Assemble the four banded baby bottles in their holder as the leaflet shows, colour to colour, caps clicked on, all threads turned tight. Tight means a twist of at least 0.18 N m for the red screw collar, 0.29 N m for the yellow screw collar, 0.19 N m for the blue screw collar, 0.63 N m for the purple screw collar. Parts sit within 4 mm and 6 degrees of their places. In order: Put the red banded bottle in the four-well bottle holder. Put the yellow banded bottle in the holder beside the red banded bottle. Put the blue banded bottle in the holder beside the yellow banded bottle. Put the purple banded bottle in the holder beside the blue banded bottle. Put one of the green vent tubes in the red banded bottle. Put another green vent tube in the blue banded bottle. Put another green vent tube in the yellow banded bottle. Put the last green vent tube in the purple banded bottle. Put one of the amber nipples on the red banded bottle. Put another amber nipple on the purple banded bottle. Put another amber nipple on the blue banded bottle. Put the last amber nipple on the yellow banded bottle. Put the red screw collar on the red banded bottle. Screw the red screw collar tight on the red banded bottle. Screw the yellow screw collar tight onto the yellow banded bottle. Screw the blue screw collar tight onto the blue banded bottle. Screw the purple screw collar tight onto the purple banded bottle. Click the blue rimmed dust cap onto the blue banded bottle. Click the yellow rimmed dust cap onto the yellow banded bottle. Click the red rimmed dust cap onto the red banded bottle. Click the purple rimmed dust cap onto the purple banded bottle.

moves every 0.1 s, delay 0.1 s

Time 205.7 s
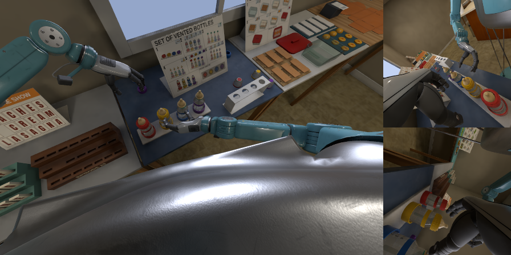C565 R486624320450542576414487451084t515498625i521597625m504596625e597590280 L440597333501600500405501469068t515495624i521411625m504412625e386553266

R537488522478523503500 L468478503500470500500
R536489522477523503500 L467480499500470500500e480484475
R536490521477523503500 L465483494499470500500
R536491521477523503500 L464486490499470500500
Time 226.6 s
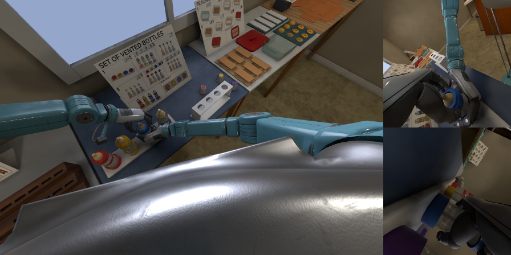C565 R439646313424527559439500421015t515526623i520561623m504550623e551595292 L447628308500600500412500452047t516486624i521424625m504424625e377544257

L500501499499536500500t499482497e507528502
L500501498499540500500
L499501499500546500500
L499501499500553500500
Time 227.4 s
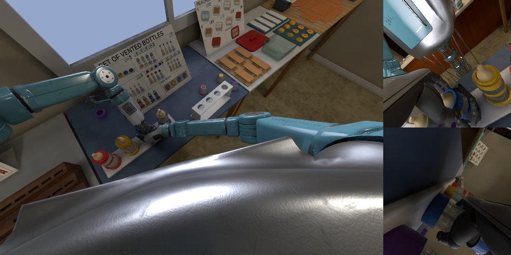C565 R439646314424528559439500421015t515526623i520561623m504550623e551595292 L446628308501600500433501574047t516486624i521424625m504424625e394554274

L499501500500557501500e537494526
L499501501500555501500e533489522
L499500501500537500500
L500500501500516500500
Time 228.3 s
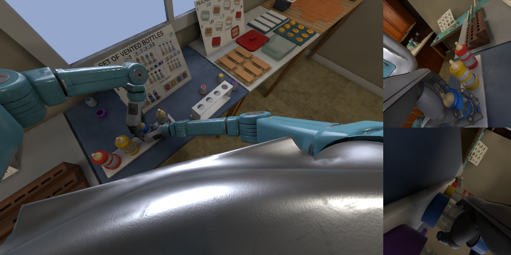C565 R439646313424528559439500421015t515526623i521561623m505551624e551595293 L446628308500600500513500599047t515486624i521424625m504424625e411551286

L500501500500504500500t500498500i500501500m500501500
L500500500500501500500t500501500i500499500m500499500
L500500500500497500500t500501500i500499500m500499500
L500501500500494500500t500502500i500498500m500498500
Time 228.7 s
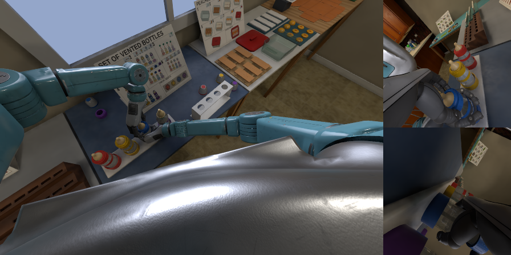C565 R439646313424528558439500421015t515526623i521561623m505550623e551595293 L446628308500600500514500599050t515487624i521422625m504423625e411551286

L500501500500493500500t500502500i500498500m500498500
L500500500500490500500t500505500i500494500m500493500
L500500500500484500500t500503500m500493500
L501500499500470500500t500501500i500497500m500496500e484500491
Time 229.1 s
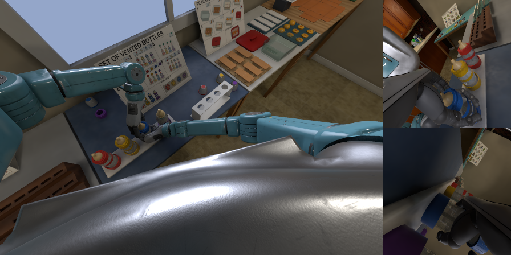C565 R439646313424528558439500421015t515526623i521561623m505550623e551595292 L446628308500600500501500600058t515491624i521418625m504418625e409551285

L500500499500455500500
L500500500500448500500
L501500499500446500500e464501474
Rm500498499 L501500499500446500500
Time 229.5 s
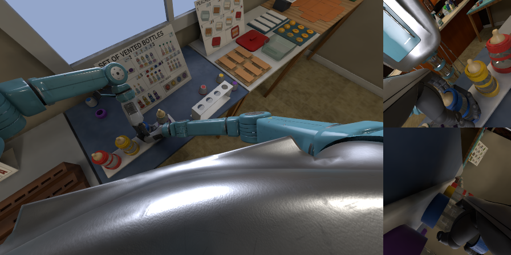C565 R439646313424528558439500421015t515526623i521561623m505550623e551595292 L446628308500600500441500581061t515491624i521416625m504415625e400553279

L501499500500447500500
L501500500500447500500e467495466
L501500500501448500500
L501500500501454500500
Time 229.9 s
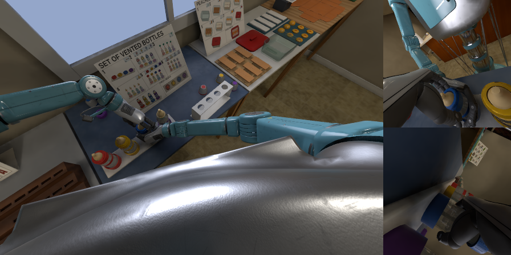C565 R439646313424528558439500421015t515526623i521561623m504551623e551595292 L446628308499600499401499515061t515491624i521416625m504415625e385552266

L501500500500462500500e486484485
L500500501500466500500
L501500500500468499500e493490492
L502500499500469499500e492509484
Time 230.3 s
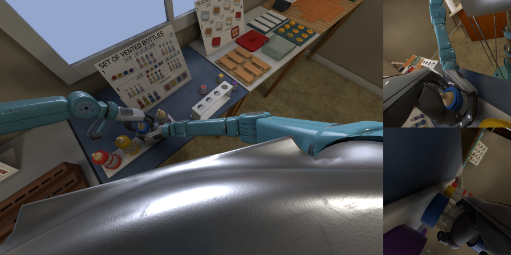C565 R439646313424527558439500421015t515526623i521561623m504551623e551595292 L446628308499600500408499461061t515491624i521416625m504415625e378546259

L501499500500470499500e493526477
L500500501500468500500e496536474
L499501501500461501500
L499500502501453501500
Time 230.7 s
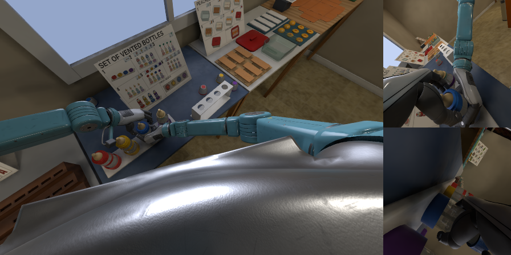C565 R439646313424528558439500421015t515526623i521561623m504551623e551595292 L447628308500600498435499424061t515491624i521416625m504415625e376554250

L499499503501448501500
L500499503501446500500
L500500502501446500500
L500500501501450501500
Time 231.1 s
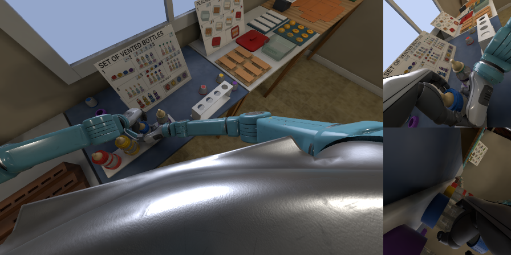C565 R439646313424528559439500421015t515526623i521561623m504551623e551595293 L447628309501600499504499400061t515491624i521416625m504415625e382569248

L500500500500468501500
L500501500500487501500e511506508
L500501500
hold
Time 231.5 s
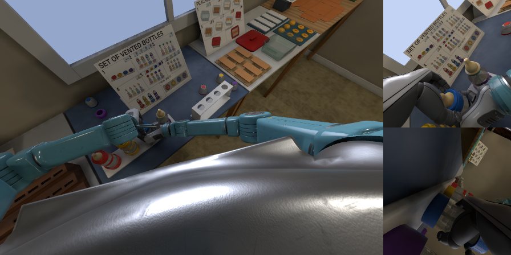C565 R439646313424528559439500421015t515526623i521561623m504551623e551595292 L446628309500600500542500409061t515491624i521416625m504415625e391578252

Lt500496500i500503500m500503500
Lt500494500i500505500m500505500
Li500505500m500505500
Lt500501500i500505500m500505500
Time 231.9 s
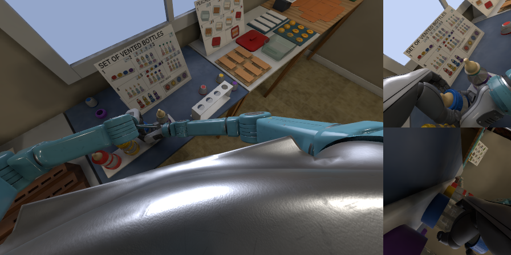C565 R439646313424528559439500421015t515526623i521561623m504551623e551595292 L447628309500600500542500409054t515488624i521419625m504419626e391578253

Lt500501500i500505500m500505500
Lt500501500i500505500m500505500
Li500505500m500505500
Lt500497500i500502500m500501500
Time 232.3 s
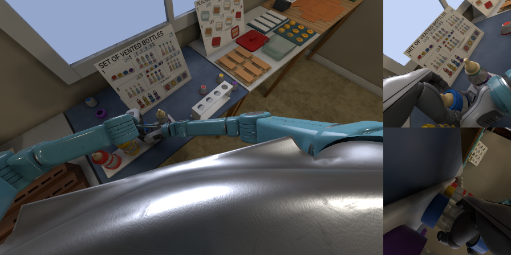C565 R439646313424528558439500421015t515526623i521561623m504551623e551595292 L447628309500600500542500409050t515489624i521425626m504424626e391578253

Lt501489499i500505499m500502499
Lt501482498i500508498m500504498
Rt502522493m500498500 L500500500500504500500t501481498i500510498
L500500500500523500500t501481498i499512498m500507499
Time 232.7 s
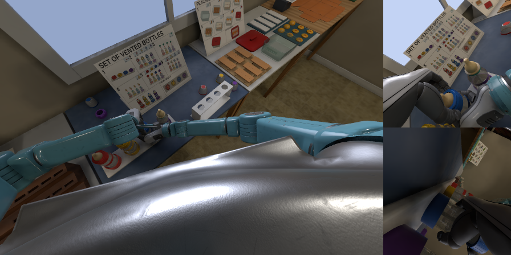C565 R439646313424527559439500421015t515526623i521561623m504551623e551595292 L447628309500600500541500409047t515487624i521425625m504424625e391578253

L500501500500544500500m500507499
L500501499500554500500e467464483
L500501498499556500500t500481497i500512498
Rt502520494m500496498 L500501498499553499500
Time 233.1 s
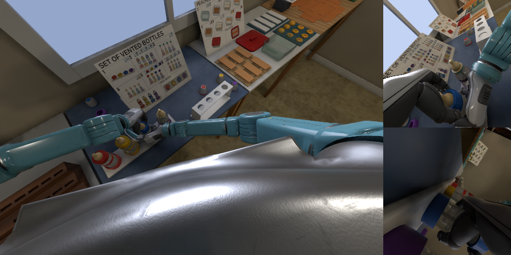C565 R439646314424528559439500421014t515527622i521561623m504552624e551595293 L447628309499600500481499402047t516487625i521426625m504425625e382569248

L499501498499549499500e488464508
L499501499500544499500
L498500500500538499500
L498500500500534499500
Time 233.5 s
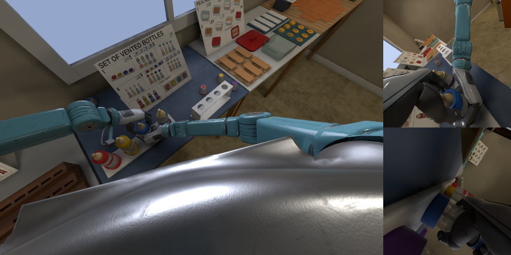C565 R439646313424527559439500421014t515527622i521561623m504551623e551595292 L447628308499600500423499436047t516487625i521426625m504425625e376554250

L498501501500534500500
L498501501499536500500
L499501500499539500500t499482497e513516513
L499501499500544500500
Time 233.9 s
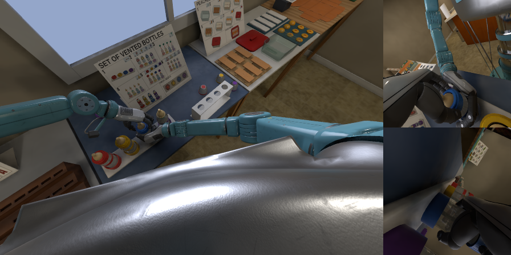C565 R439646314424528559439500421014t515527622i521561623m504551623e551595292 L447628308500600500402500481047t516487625i521425626m504425625e379550257

R501500499500499500500 L499501499500550500500
L499501500500555500500
L499500501499556501500e536502537
R500500499 L498500501500557501500
